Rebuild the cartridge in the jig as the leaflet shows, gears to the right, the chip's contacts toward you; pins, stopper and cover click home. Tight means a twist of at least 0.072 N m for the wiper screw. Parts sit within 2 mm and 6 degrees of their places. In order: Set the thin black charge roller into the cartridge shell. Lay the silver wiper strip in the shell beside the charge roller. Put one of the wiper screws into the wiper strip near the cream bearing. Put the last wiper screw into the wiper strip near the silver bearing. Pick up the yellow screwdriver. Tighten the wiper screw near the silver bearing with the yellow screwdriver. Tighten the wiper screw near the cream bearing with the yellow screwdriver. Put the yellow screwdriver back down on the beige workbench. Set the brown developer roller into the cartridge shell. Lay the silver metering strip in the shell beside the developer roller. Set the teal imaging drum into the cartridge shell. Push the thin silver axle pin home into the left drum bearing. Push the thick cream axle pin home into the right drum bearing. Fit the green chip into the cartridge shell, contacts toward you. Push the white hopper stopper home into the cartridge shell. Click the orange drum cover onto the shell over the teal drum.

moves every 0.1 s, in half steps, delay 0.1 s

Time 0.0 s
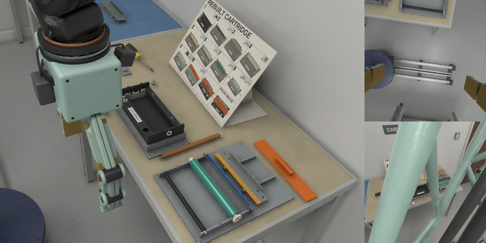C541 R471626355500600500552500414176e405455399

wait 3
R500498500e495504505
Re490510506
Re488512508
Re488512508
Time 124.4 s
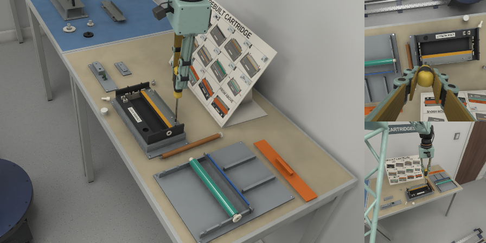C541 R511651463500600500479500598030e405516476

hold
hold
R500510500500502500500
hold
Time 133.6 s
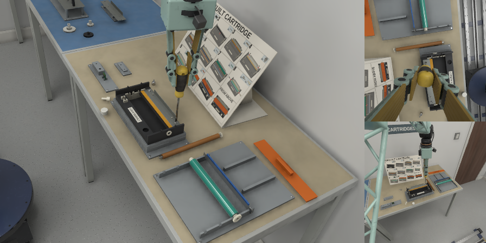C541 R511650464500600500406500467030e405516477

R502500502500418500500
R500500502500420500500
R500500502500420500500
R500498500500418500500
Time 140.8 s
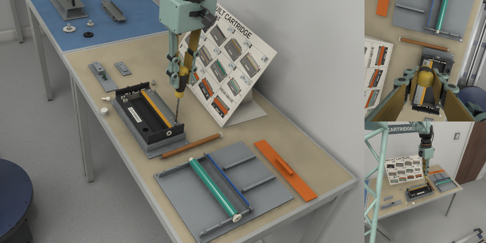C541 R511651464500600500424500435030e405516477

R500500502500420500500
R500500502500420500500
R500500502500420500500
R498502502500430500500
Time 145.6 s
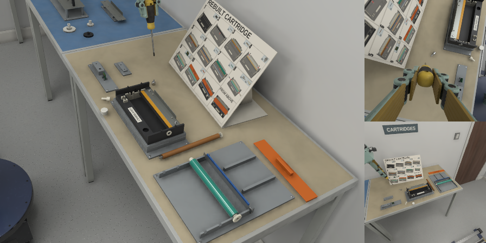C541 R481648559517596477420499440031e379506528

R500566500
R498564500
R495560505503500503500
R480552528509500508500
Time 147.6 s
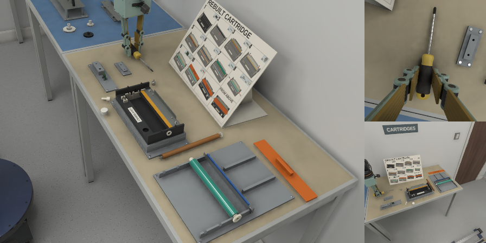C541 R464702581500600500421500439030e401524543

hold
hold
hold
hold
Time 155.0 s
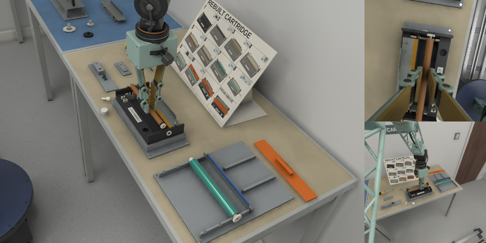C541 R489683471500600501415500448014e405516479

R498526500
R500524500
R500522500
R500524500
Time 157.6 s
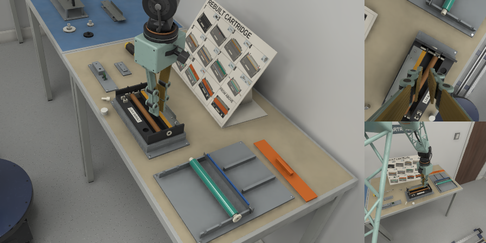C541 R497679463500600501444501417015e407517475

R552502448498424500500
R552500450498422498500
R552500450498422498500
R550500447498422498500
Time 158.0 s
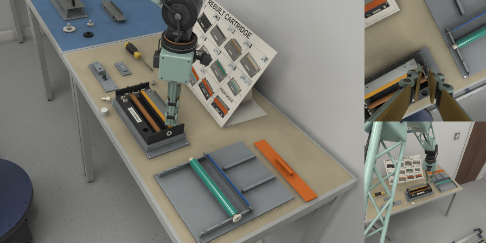C541 R508679452499600501498501400015e414524469

R552502450498424498500
R552502450499424496500
R552502450499422496500
R552500450498422498500
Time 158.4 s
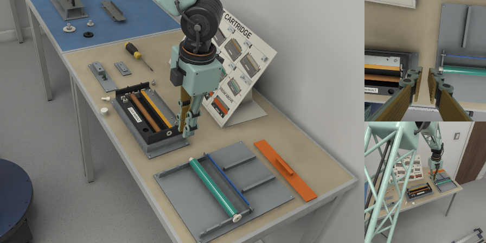C541 R519679441499600501553502415015e421531463

R554500450498424498500
R552502450498424498500
R552502450499424496500
R551502452499422496500
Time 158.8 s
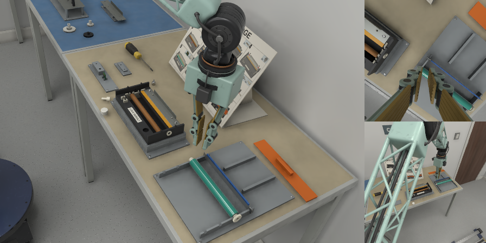C541 R530679431499600501591502458015e428541457

R550500449498422498500
R552500450498422498500
R554502450498422498500
R551504452499426496500
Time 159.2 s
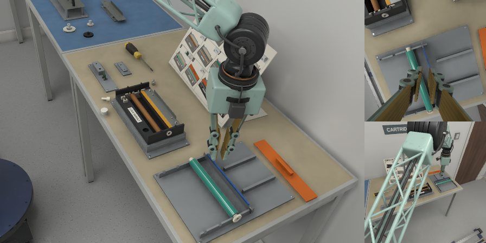C541 R541678420498600501599502516015e436551451

R539508461499442496500
R526512475498462498500
R512508490498482498500
R505504497
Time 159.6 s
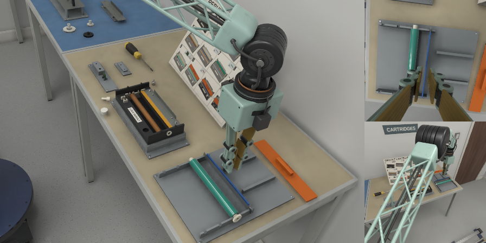C541 R549680413499600501586501552015e442562446

hold
hold
hold
R500502502
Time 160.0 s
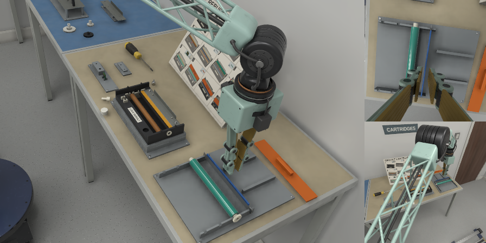C541 R549680413500600500585500552015e442562446

R497520505
R494540509
R494552509
R494550509
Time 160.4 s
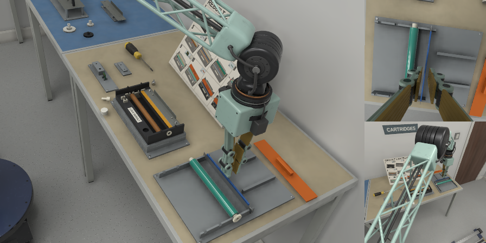C541 R548686414500600500585500552015e442562447

R497540505
R500528502
R500514500
hold
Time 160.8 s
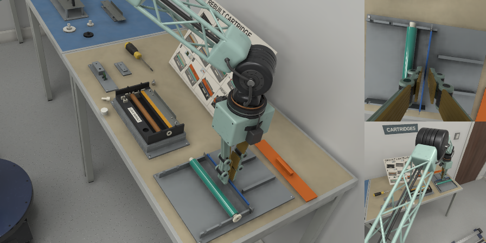C541 R548694415499600500585500552015e443565447

hold
R500498500500500500485
hold
hold
hold
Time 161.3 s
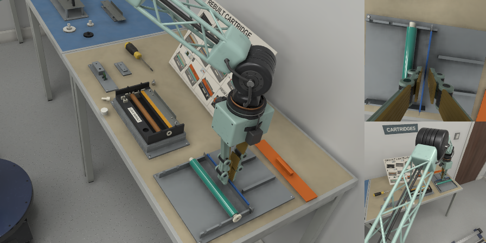C541 R548694415500600500585500552015e444565447

hold
hold
hold
hold
R500476498
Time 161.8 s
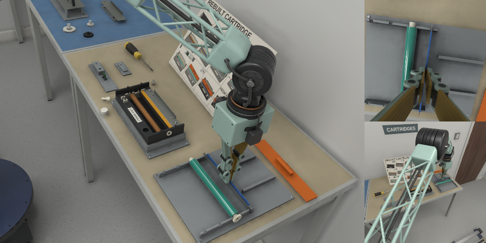C541 R548694415500600500585500552002e444565447

R498450500
R488422510
R474418525500498500500
R448436550500496500500
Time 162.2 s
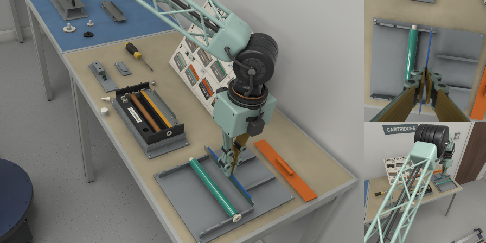C541 R547685415500600500585500552002e441560448

R425464572500496502500
R412490583500496502500
R408494586501494504500
R408498584
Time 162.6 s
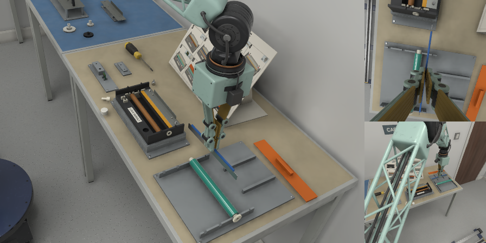C541 R533676429502600499584499554002e428540457

R410500587503496505500
R410500585503494505500
R408500586503494505500
R408498584503496505500
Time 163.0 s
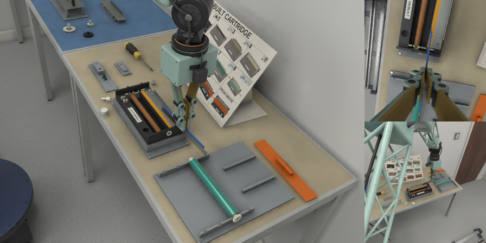C541 R513676447502600499582499558002e415525467

R410500587503496505500
R412500583503494507500
R420504577503494507500
R441512557
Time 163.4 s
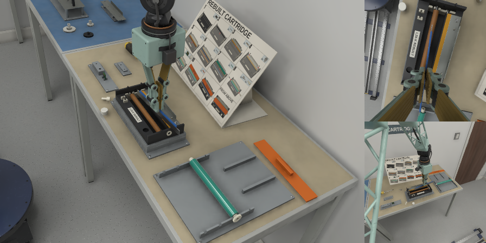C541 R493676465502600499580499561002e403514477

R464518535
R482516517
hold
hold
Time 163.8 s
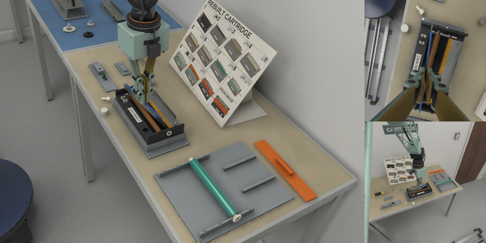C541 R484678474500600500579500562002e399511481

hold
hold
hold
R500510500
R500518500
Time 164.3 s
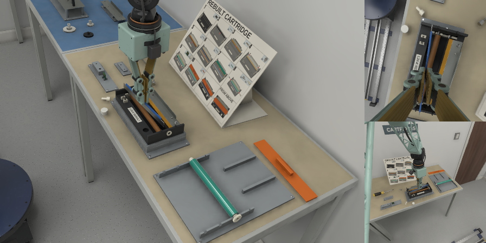C541 R484678474499600500579500562002e400512481

R500518500498506500500
R500512500498512498500
R500510500500516498500
R500508500500514500500
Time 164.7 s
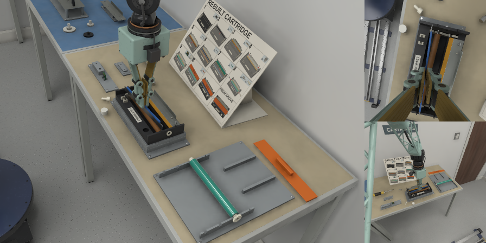C541 R484682474500600500581500558002e401513481

R500504500500508500500
hold
hold
hold
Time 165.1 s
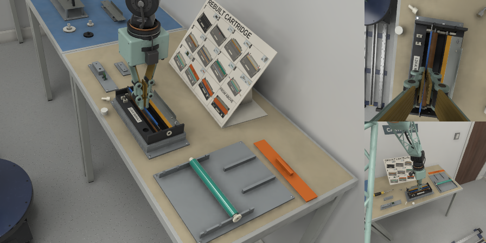C541 R484683474500600500585500552002e402513481

R502500500500502500500
R502502500
R500510500
R500516500
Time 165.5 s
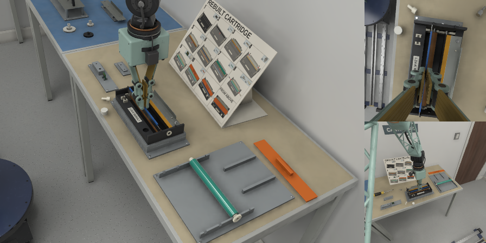C541 R484683474500600500586500552002e402514481

R500518498
R500516500
R500510500
hold
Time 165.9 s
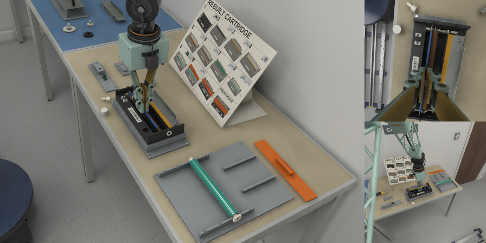C541 R484687474500600500586500552002e404515481

hold
hold
R500500500500500500510
R500500500500500500507
hold
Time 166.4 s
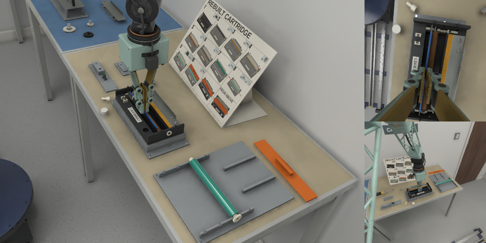C541 R484687474500600500586500552002e405515481

hold
hold
hold
hold
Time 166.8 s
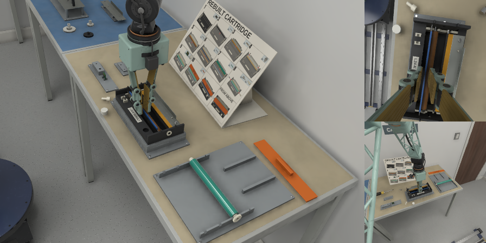C541 R484687474500600500586500552013e405515481

hold
R505476495
R514456485500500500523
R536454455
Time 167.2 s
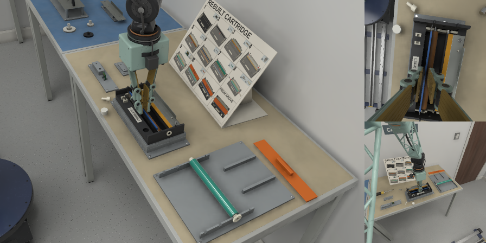C541 R484686474500600500586500552013e404515480

R562474423
R578488404
R583498399
R586504398
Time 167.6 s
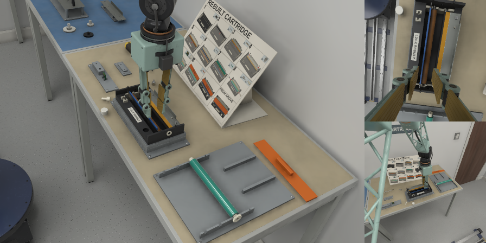C541 R496678460500600500585500552036e407518473

R584504395
R582502397
R584502397
R584504395
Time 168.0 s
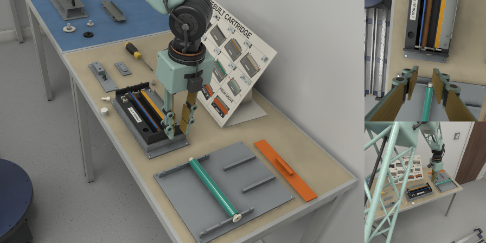C541 R513678438498600501585501552036e418529461

R584504397
R583506401
R577510408
R556522430
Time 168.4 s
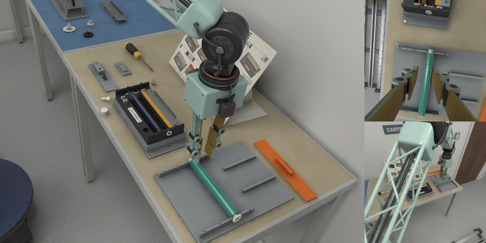C541 R531678417498600501585501552036e430545449

R534530458
R516522481
hold
R500500500
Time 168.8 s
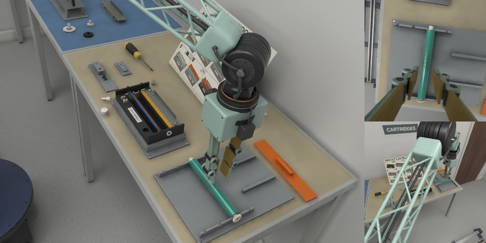C541 R539683407499600501586501552036e436556443

hold
hold
hold
R497522505
